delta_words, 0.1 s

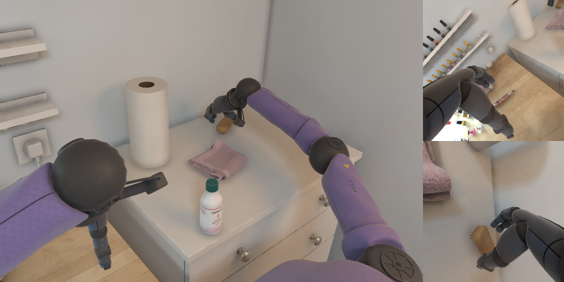R 62 578 1087, 23 82 52, -92 2 38, 64, tips 17 1 106, 26 80 107, 7 80 107. L -161 405 392, 1 100 0, 64 0 -77, 83, tips 17 11 104, 26 -92 107, 7 -92 107. Camera 628, 2 52 85, 100 -4 0

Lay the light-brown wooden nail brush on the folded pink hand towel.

R right 1 down 5 away 2 tipaway 0 open 1t500500500i500500500m500500500 L right 0
